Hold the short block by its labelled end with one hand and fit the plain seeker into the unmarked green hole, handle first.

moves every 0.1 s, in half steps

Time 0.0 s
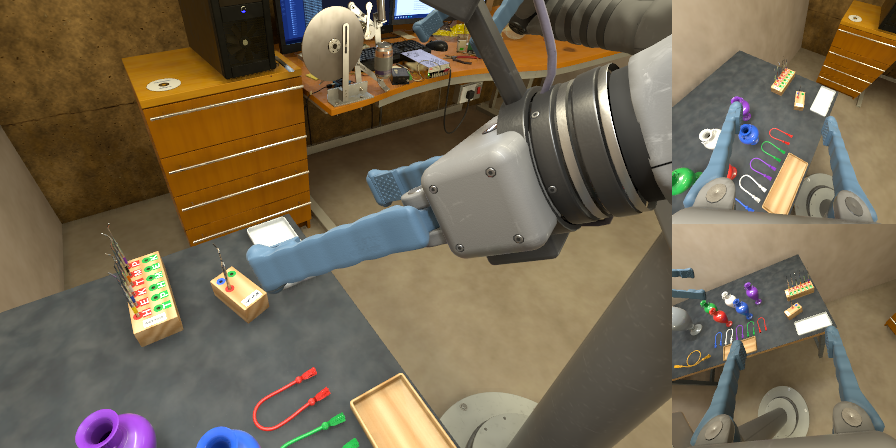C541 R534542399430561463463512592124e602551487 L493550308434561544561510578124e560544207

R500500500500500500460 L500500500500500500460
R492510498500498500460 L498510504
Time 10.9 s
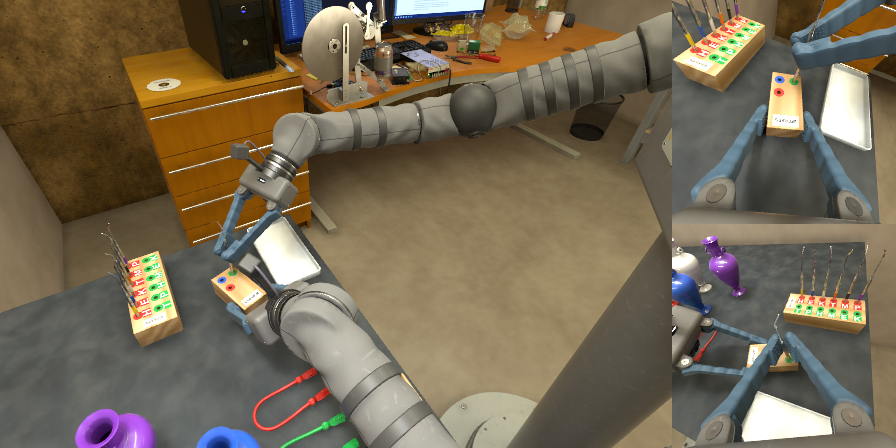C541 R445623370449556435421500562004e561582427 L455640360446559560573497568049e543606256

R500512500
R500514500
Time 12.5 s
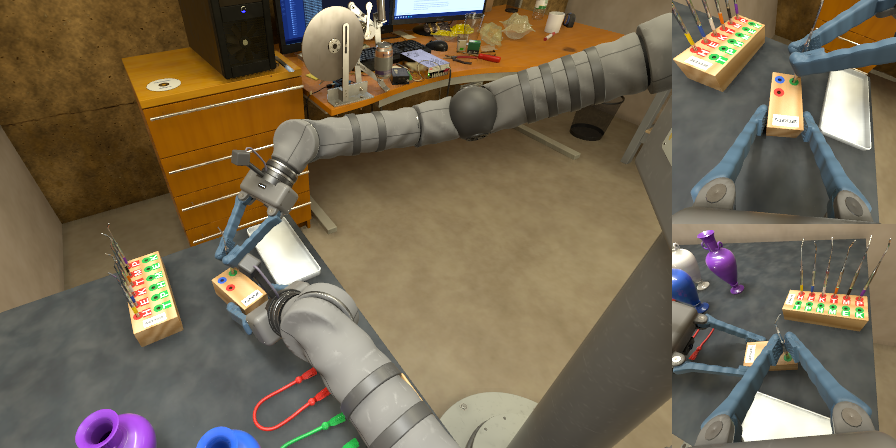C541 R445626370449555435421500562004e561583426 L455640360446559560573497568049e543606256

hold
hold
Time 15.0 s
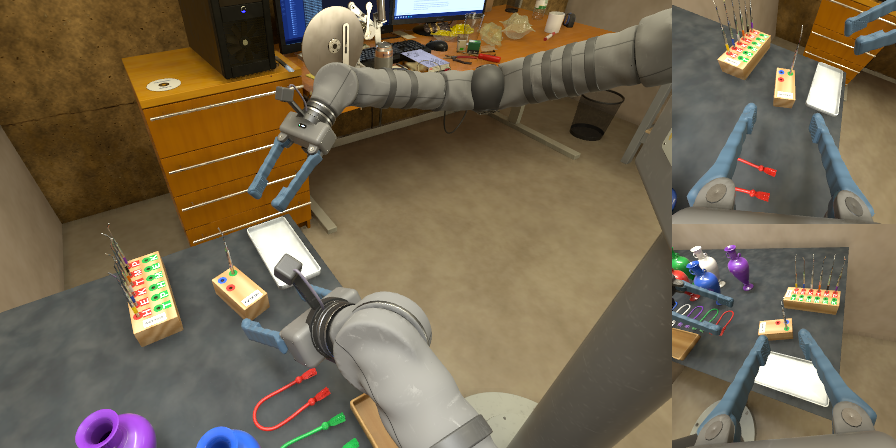C541 R463608392449555435421500562046e576583455 L472622341446559560573497568084e551595233

hold
hold
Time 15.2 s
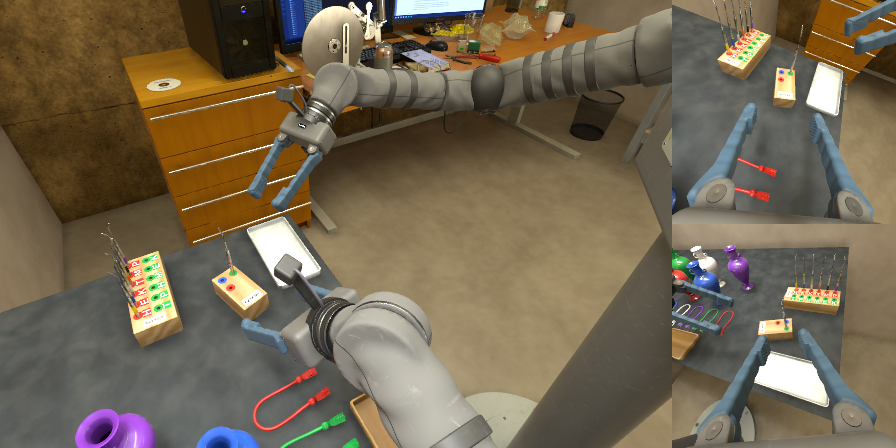C541 R463608392449555435421500562046e576583455 L472622341446559560573497568084e551595232

hold
hold
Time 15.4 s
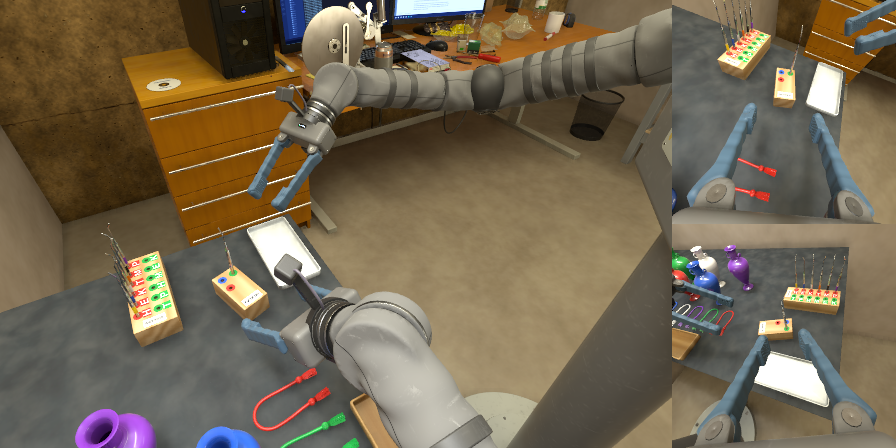C541 R463608392449555435421500562046e576583455 L472622341447559560573497568084e551595232

done
